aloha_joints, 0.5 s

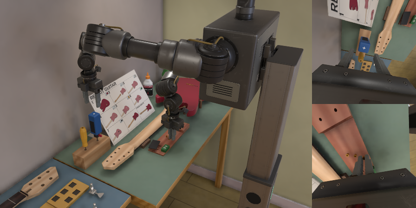R joints 62 3 -114 92 -65 -29 99, 348 -37 39, 0 0 -100, -98 19 0, 8. L joints 98 15 -119 67 -68 17 52, 635 210 286, 0 0 -100, -100 2 0, 60. Torso joints 939. Base. Camera -228 1084 951, 45 -75 -49, -86 -51 -1
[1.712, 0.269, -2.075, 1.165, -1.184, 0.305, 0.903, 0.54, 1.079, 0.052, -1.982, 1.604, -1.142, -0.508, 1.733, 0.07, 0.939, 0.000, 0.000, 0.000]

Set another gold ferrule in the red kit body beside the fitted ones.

[1.714, 0.267, -2.074, 1.166, -1.185, 0.305, 0.904, 0.54, 1.215, 0.227, -1.957, 1.872, -1.223, -0.470, 1.798, 0.00, 0.938, 0.000, 0.000, 0.000]
